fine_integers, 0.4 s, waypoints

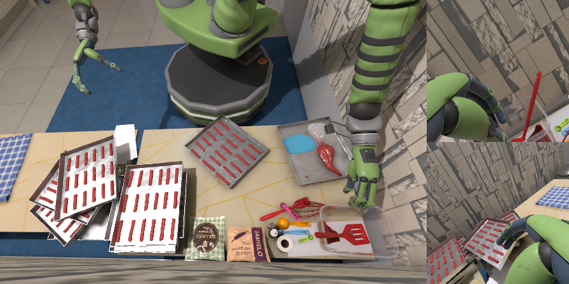R 569 14 588, 0 81 -59, 100 -4 -6, 118, tips 15 -28 141, 23 110 144, 6 110 144. L 289 866 477, 33 31 -89, -65 -61 -45, 35, tips 15 -16 147, 23 -66 144, 6 -66 144. Camera 648 750 1117, -28 -41 -87, -72 69 -9
56949,1389,58817,-17056,-15918,-8030,11810,1508,-2774,14082,2315,11016,14384,616,11043,14375,28903,86569,47706,-24779,10667,-2594,3452,1470,-1633,14675,2281,-6618,14387,630,-6552,14351

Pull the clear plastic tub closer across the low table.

56946,1377,58828,-17047,-15918,-8047,11810,1507,-2774,14083,2316,11015,14384,617,11042,14376,30432,88032,41073,-24152,10503,-2936,3409,1478,-1611,14675,2279,-6622,14384,628,-6556,14347
